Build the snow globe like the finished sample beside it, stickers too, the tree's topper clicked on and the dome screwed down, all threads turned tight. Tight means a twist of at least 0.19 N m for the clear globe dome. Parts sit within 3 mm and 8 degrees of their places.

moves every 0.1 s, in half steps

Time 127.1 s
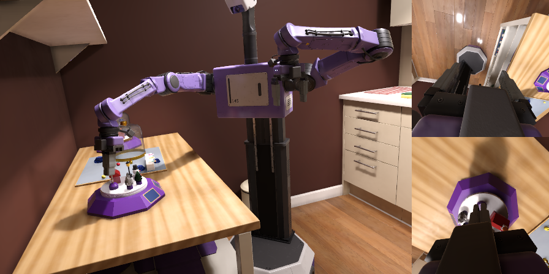C514 R404589488489597480413500549005e453521570 L567545506500600500404500472094e649504521

R500508500
hold
hold
R500506500
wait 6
R500500500
hold
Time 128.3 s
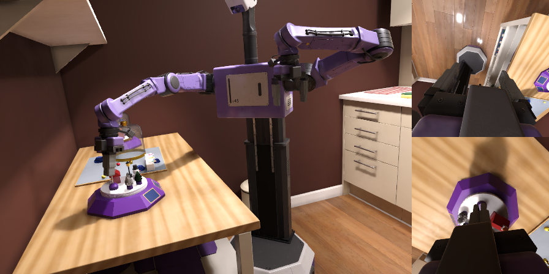C514 R404589488489597480413500549005e453522570 L567545506500600500404500472094e649504521

hold
hold
hold
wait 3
R500500500500500500510
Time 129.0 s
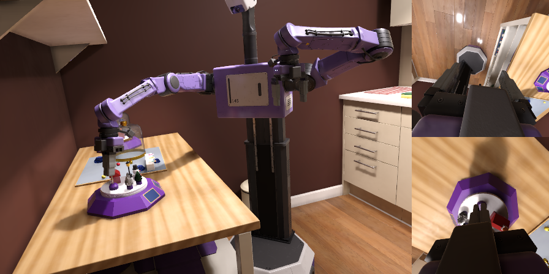C514 R404589488489597481413500549007e453522570 L567545506500600500404500472094e649504521

hold
hold
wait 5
R500488500
R500474500
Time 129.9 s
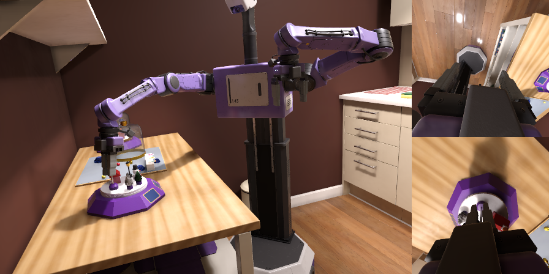C514 R404589488489597481413500549015e453522570 L567545506500600500404500472094e649504521

R500454500
R500442502500500500540
R500430504500500500540
R497426510500498500540
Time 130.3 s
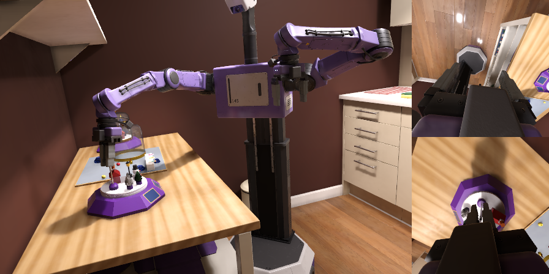C514 R404579489489597480413500549015e453517571 L567545506500600500404500472094e649504521

R490428525504496498540
R480434546506492497540
R467446575511488495540
R455458600513484493540
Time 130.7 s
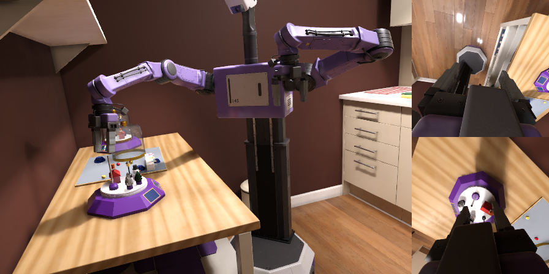C514 R401569496492598483410500544062e451508575 L567545506500600500404500472094e649504521

R445476622517480493521
R440488635519478492500
R439498643519476492500
R437502645519476492500
